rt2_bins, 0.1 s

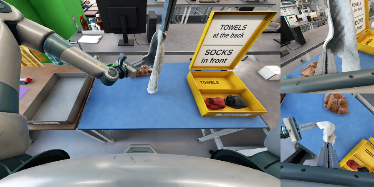R 617 -110 483, 1 5 -100, 49 -87 -4, 5. L 636 -14 286, 76 -60 -26, -62 -78 -3, 3. Base. Head 0 54. Camera 129 0 656, 58 0 -82, 0 -100 0

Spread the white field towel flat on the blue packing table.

0 128 128 127 129 127 136 247 128 132 131 132 132 120 253 128 128 128 128 128
